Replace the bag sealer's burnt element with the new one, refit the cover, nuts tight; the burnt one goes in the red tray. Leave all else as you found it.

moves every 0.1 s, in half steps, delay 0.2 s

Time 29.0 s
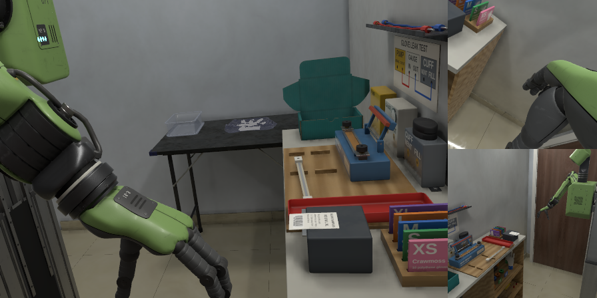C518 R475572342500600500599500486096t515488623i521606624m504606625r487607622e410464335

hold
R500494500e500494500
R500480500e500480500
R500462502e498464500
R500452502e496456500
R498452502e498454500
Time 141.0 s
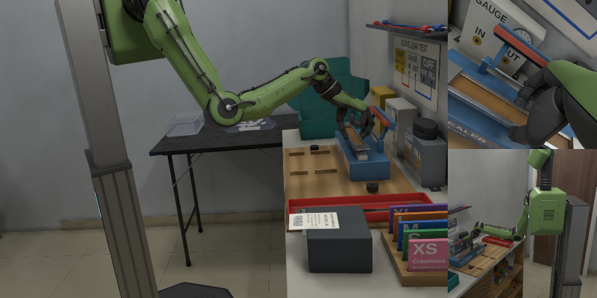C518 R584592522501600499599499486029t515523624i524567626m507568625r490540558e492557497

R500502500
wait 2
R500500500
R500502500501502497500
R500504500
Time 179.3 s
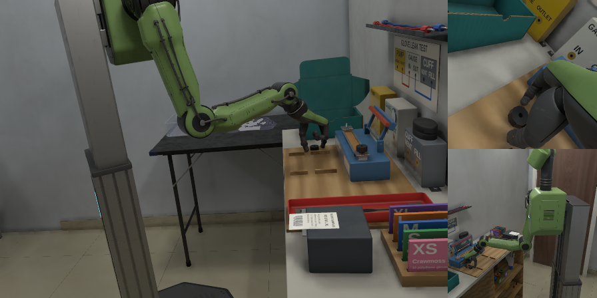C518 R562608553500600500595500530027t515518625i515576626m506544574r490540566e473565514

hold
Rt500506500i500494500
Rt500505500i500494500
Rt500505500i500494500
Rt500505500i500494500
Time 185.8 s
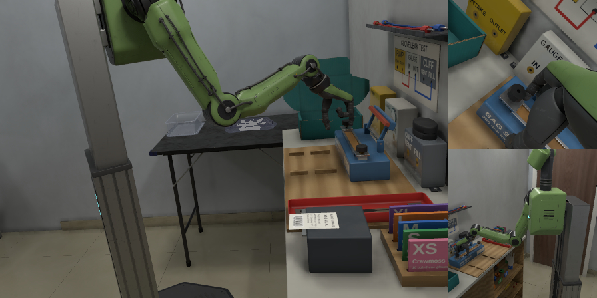C518 R579590547501600500599499515038t515512625i514586626m506543574r490540566e490560513

R482500530500488500500
R496502536500488500500i503497500
R511502536500490500500i502500500
R524502529i502503500
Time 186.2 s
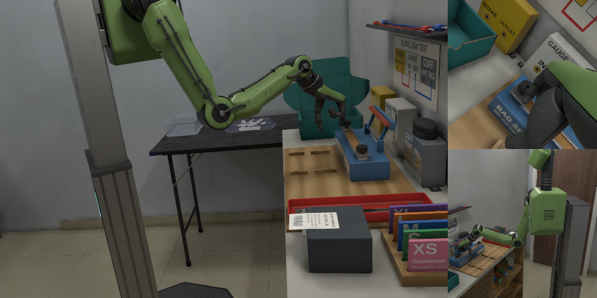C518 R575589551500600500598500521034t515511625i515577625m506543574r490540566e487561515

R533500520i501506500
R536500506i500508500
R536500493500504500500i498509500
R526500479500508500500i498509500
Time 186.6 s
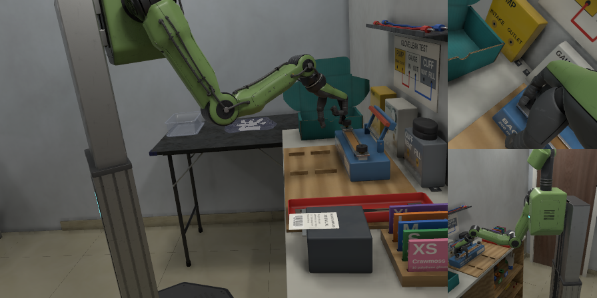C518 R579590555500600500597500523033t515512625i517576625m506543574r490540566e491559519

R518500468500510500500i498508500
R501502463500510500500i497503500
R487500466500510500500i497499500
R475498479i498497500
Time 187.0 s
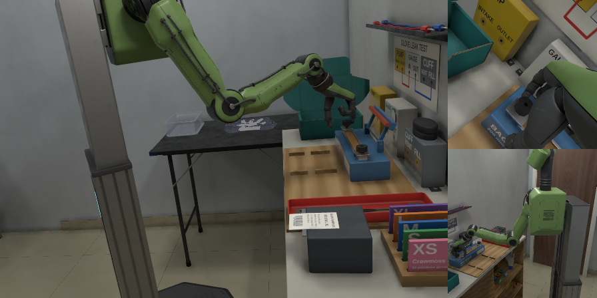C518 R583590549500600500599500517039t515512625i515588625m506543574r490540566e494558516

R469498492i500496500
R469502503498496501500i501496500
R471502513498492501500i502493501
R478500526500490500500i503493501
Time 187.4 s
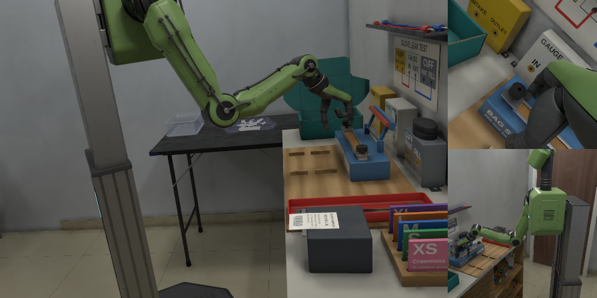C518 R578590547500600500599500515039t515511625i513587625m506543574r490540566e489560513

R489500534500490500500i503494501
R506500538500490500500i503498500
R520502535500492500500i502501500
R530502523i501504500
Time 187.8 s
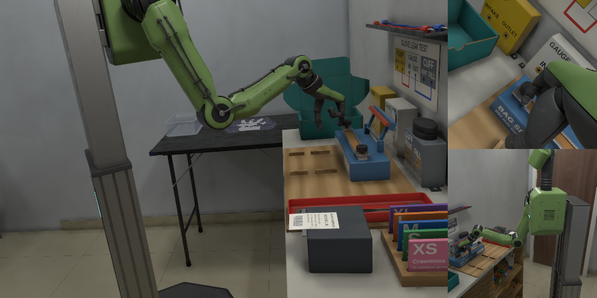C518 R575589552500600500598500522033t515512625i515576626m506543574r490540566e487561516

R535500508i500505500
R535500496500504500500i499507500
R530500484500508500500i498508500
R519500471500510500500i498508500
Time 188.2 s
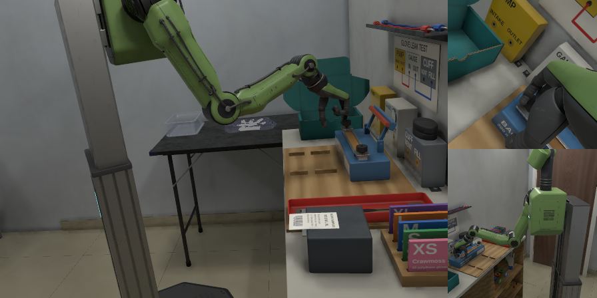C518 R581590555500600500597500523033t515512625i518577625m506543574r490540566e492559519

R508502463500512500500i498505500
R490502463500510500500i497501500
R477500472i498498500
R470498488i498496500
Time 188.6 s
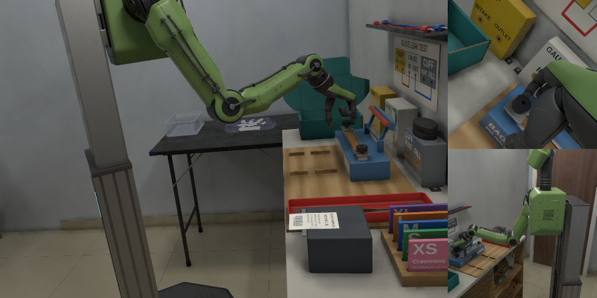C518 R583590549500600500599500516039t515512625i515587625m506543574r490540566e493558515

R468500499500498500500i500496500
R470500511500494500500i501494500
R474500521501490502500i502493500
R486500531501490502500i503494500
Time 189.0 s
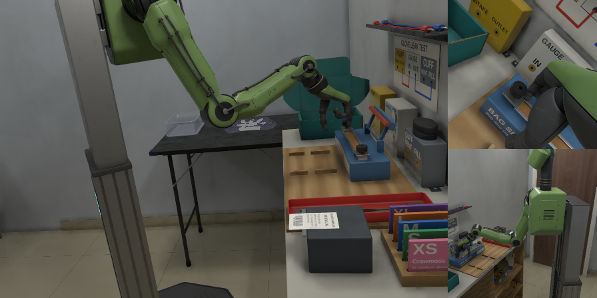C518 R577590547501600500599499516038t515511625i512586625m506543574r490540566e488561513

R499500537500488500500i503497500
R515502535500490500500i502500500
R528502528i501503500
R535502513i500505500
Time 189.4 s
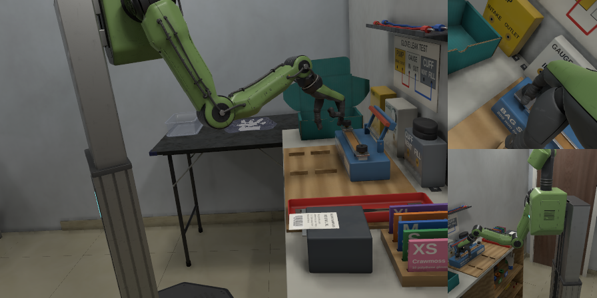C518 R575590553500600500597500523033t515512625i516576625m506543574r490540566e488561516

R534500500500502500500i500508501
R531500486500506500500i499509501
R526500478500508500500i498509501
R516500479500508500500i498506500
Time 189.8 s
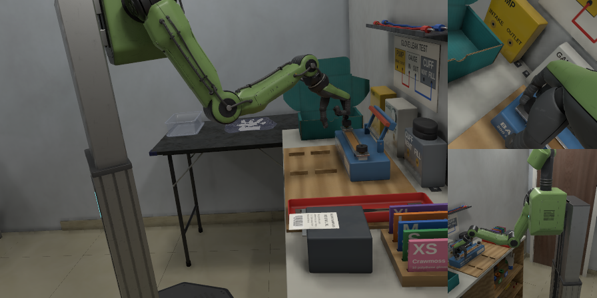C518 R582590554500600500598500521036t515512625i517582626m506543574r490540566e493558519

R505500485i497501499
R500500496i499498500
Ri500497500
R498500501i500496500
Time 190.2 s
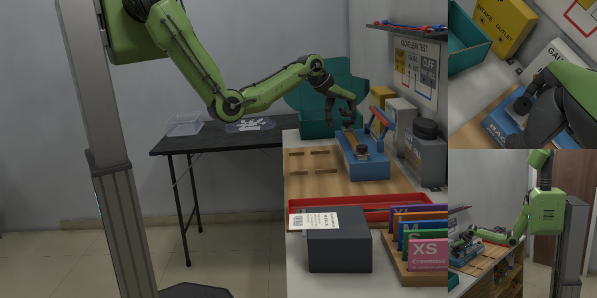C518 R583590551500600500598500519038t515512625i515586625m506543574r490540566e494558517

R496500489500502500500i500496500
R492500478500506500500i500496500
R482500475i501495500
R473500478498504501500i501494500
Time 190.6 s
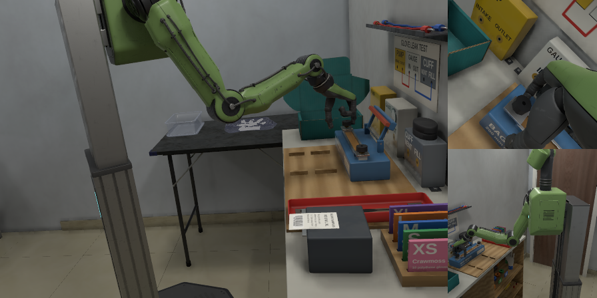C518 R583590550500600500599500517038t515511625i515585625m506543574r490540566e493558516

R466500489500500500500i501492500
R465500503500496500500i501491500
R470500516500492500500i501491500
R478500527500490500500
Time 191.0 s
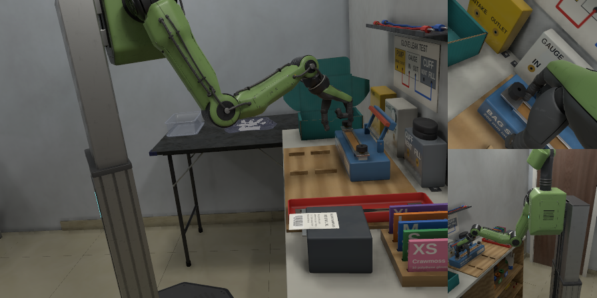C518 R578590547501600500599499516036t515511625i514582625m506543574r490540566e489560513

R491500533501490502500
R504502533501490502500i501501500
R517502528500492500500i500504500
R527500520i500507500
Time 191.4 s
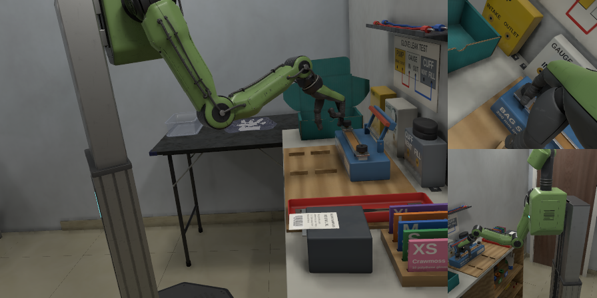C518 R575590552500600500597500522033t515512625i515575625m506543574r490540566e488561516

R531498508500500500500i499507500
R533500498500504500500i499509500
R530502484500508500500i498508500
R522500475500510500500i498508500
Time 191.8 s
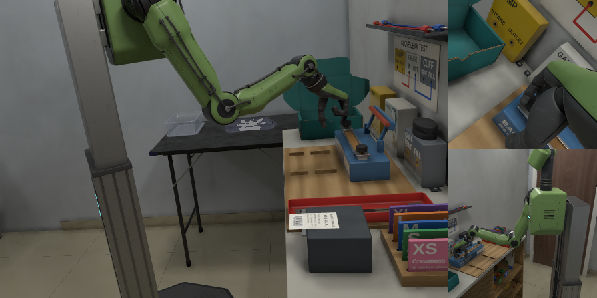C518 R580590555500600500597500524034t515512625i516578625m506543574r490540566e492559519

R509500467500510500500
R496500465500510500500
R483500472i500498500
R474500482500504500500i500495500
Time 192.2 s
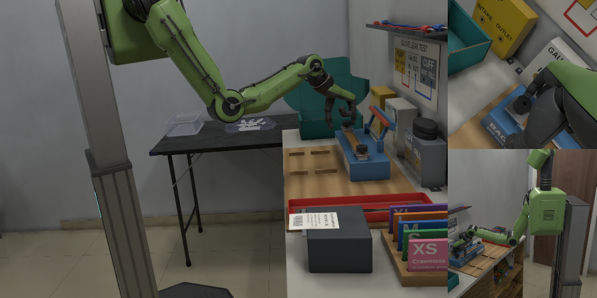C518 R583590550500600500599500517039t515512625i514587625m506543574r490540566e493558516

R469500492500500500500i500495500
R467500502500496500500i501493501
R471500513500492500500i502492501
R478500526500490500500i503492501
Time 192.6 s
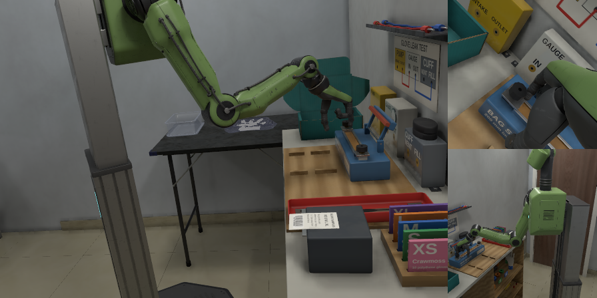C518 R578590547500600500599500516039t515511625i513587625m506543574r490540566e489560513

R490500536501490502500i503494500
R503502537501490502500
R518502532500492500500i501502500
R527502520i500504500
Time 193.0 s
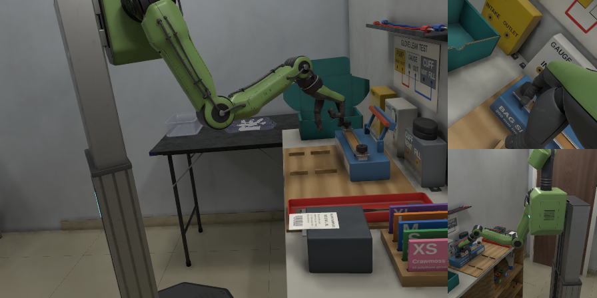C518 R575590552500600500598500522033t515512625i516577625m506543574r490540566e487561516

R533500507500500500500i499507500
R532500499500504500500i499506500
R529498487500506500500i498508500
R522498475500508500500i498508500
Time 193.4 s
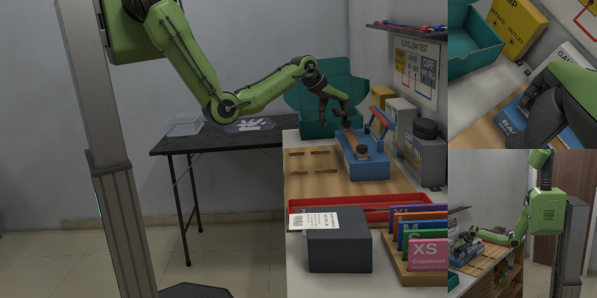C518 R581590555500600500597500523034t515512625i517578625m506543574r490540566e492559519

R511500466500510500500i497506500
R497502465500510500500
R482500470500508500500i499499500
R473500480i500497500
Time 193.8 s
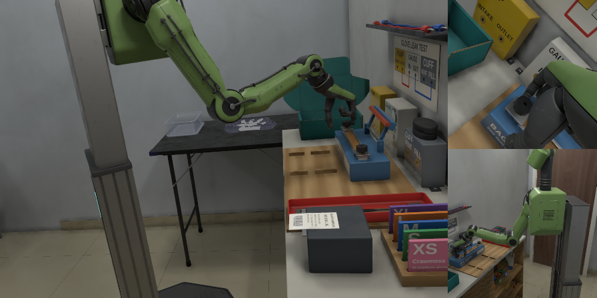C518 R583591549500600500599500517038t515512625i514587626m506543574r490540566e494558516

R469498492500500500500i500496500
R469500503500496500500i501494500
R471500515500492500500i502493500
R478500526500490500500i503492500
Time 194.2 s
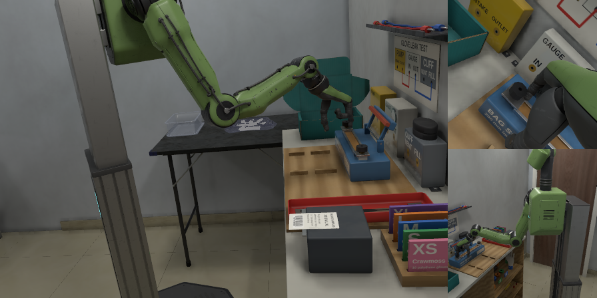C518 R578590547500600500599500516039t515511625i512587625m506543574r490540566e489560513

R490500536500490500500
R503502537500490500500i503499500
R518502532500492500500i502502500
R528502524i501505500
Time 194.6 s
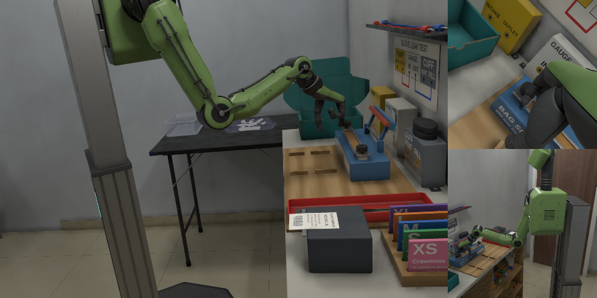C518 R575590553501600500597500523033t515512625i516576625m506543574r490540566e487561516

R534500511
R533500498500504500500i499507501
R529500487500508500500i498507501
R524500478500508500500i498508501
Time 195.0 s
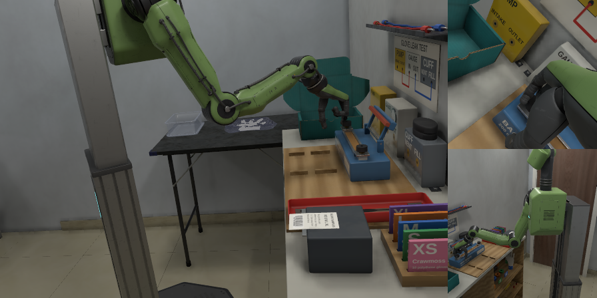C518 R580591555500600500597500523034t515512625i517577625m506543574r490540566e492559519

Ri497505500
R506500487i498501499
R501498497i499498500
Ri500497500
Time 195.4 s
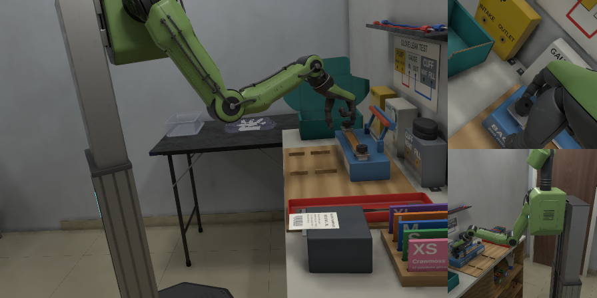C518 R584591552500600500598500520038t515512625i515586626m506543574r490540566e494558517

Ri500496500
R500500500i501496500
R497500493500504500500
R493500481500506500500i501496500
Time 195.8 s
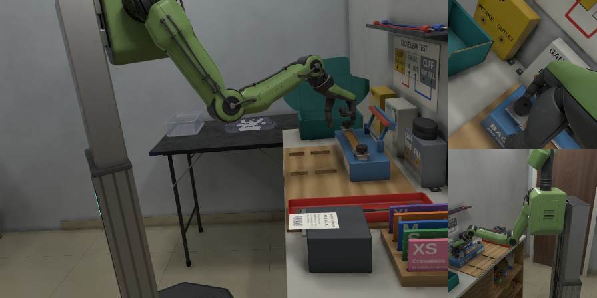C518 R584591552500600500598500520037t515511625i514584625m506543574r490540566e494558517

R485500476500508500500
R476500475
R468500484i500493500
R464500494i500491500
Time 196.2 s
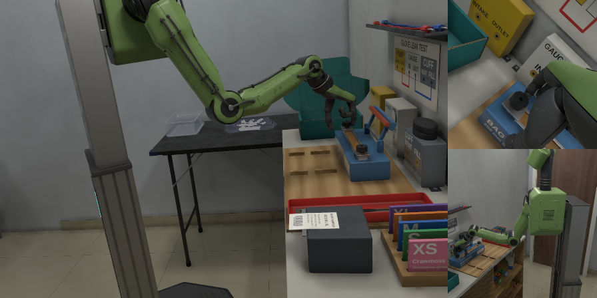C518 R582590548501600500599499516038t515511625i515586625m506543574r490540566e492559514

R467500510501496502500
R472500523498490501500i502492500
R484500532498488501500
R497502533500490500500i502499500
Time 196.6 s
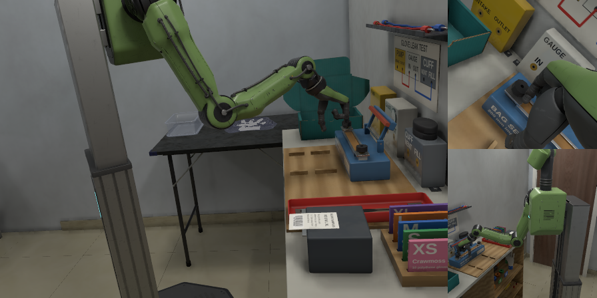C518 R576590548500600500598500518034t515511625i514577625m506543574r490540566e488561513

R511502530500492500500i500503500
R522502524i500506500
R529500515i499507500
R533500503500502500500i499509500
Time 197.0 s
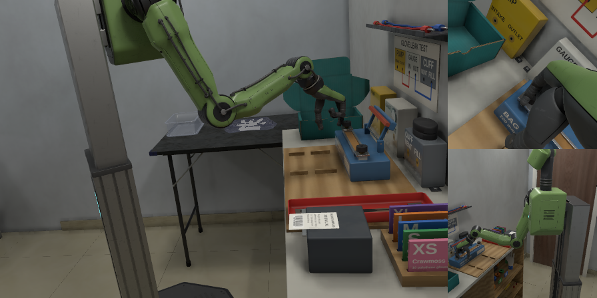C518 R577591555500600500597500524032t515512625i516574625m506543574r490540566e489560518

R545500494500506500500i498511501
R556500483500510500500i498511500
R549500482500508500500i498507500
Ri500499500
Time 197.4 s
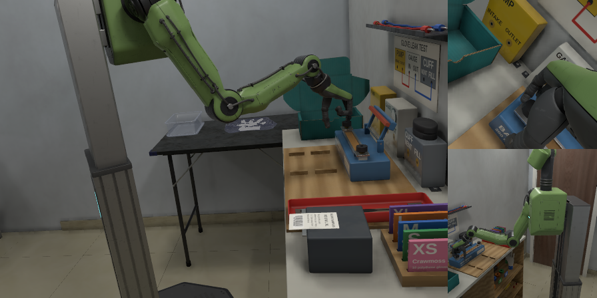C518 R585591554500600500598500521037t515512625i515584626m506543574r490540566e496557519

R504498499500502500500i500496500
hold
Ri501500500
Rt500504500i500495500
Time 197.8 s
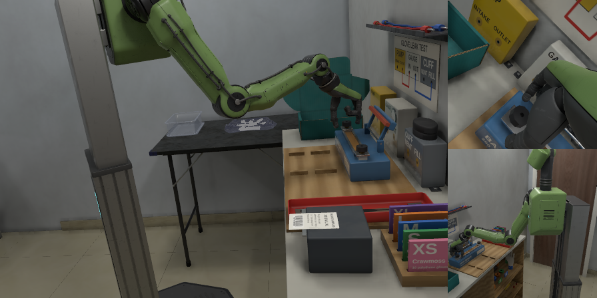C518 R588590553500600500598500519037t515511625i515583625m506543574r490540566e498556519

Ri500495500
hold
Rt500504500i500495500
Ri500495500
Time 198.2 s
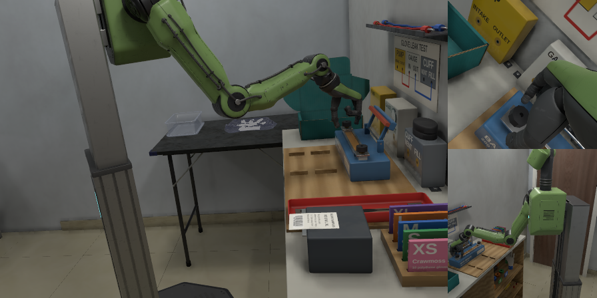C518 R588590553500600500598500519031t515515625i515578625m506543574r490540566e498556519

Rt500504500i500495500
Rt500504500i500495500
Rt500505500i500495500
Rt500505500i500495500
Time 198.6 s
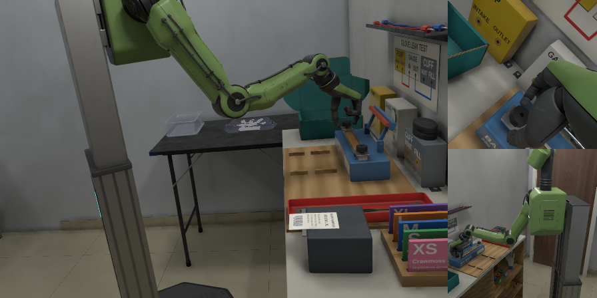C518 R588590553500600500598500519024t515519625i515573626m506543574r490540566e498556519

Rt500505500i500494500
Rt500505500i500494500
Rt500505500i500494500
Rt500505500i500499500
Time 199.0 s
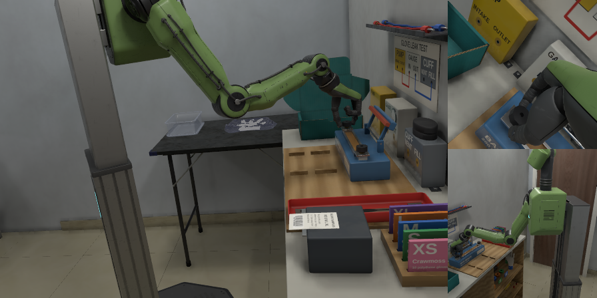C518 R588590553500600500598500519015t515525625i515567626m506543574r490540566e498556519

Rt500504499i501495499
Rt500508498i501490497m500500498r500500498
Rt500510497i501487496m500500497r500500497
Rm500500497
Ri502489497m500500497r500500497
Rm500500497r500500497
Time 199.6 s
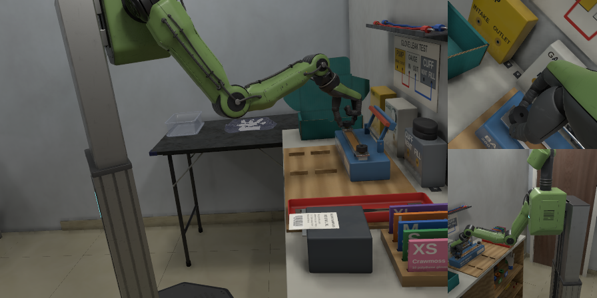C518 R588591553500600500598500519013t515527625i515565625m506544571r490540563e498556519

Rm500500497
Rm500500497r500501497
hold
Rm500500497r500501497
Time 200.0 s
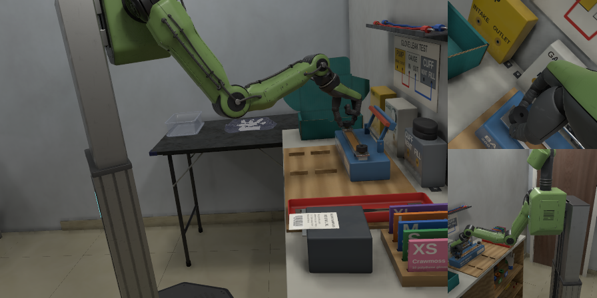C518 R588591553500600500598500519013t515527624i515566625m506544568r490540560e498556519

hold
Rm500500497r500501498
hold
hold
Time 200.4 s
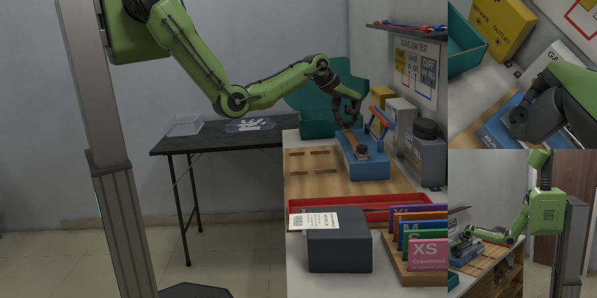C518 R588591553500600500598500519013t515527624i515566625m506544564r490542556e498556519

Rm500501499r500501499
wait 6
R497498503
hold
hold
R498498501t501512497
Rt501504499i501496499m500500501r500500501
Rt500495500i500504500m500500502r500499502
Rt497495500i502504500m500500503r500499503
Rt492497500i508502500m500500503
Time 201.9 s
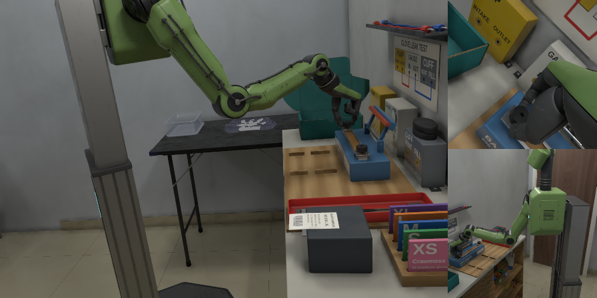C518 R588590553500600500598500519015t515526624i515568626m506545564r490543556e498556519

Rt486503500i514497500r500500502
Rt485507500i515493500m500500502
Rt490509500i509492500r500500501
Rt498510500i501491499m500500502r500500501
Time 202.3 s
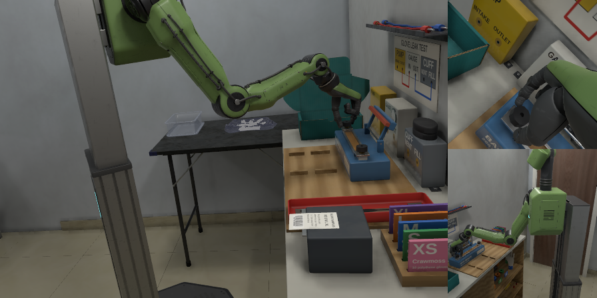C518 R588590553500600500598500519015t502526625i529567626m506545567r490542559e498556519

Rt506511500i495489498
Rt509511499i493488497r500500501
Rt510506500i495492498
Rt510506499i495493497
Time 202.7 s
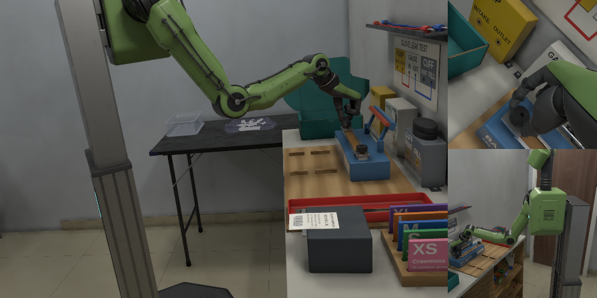C518 R588590553500600500598500519002t500534625i530559626m506545568r490542560e498556519

Rt511506499i494494497
Rt512506499i493494497r500499501
Rt512507498i492494497m500500501
Rt512508497i492493497
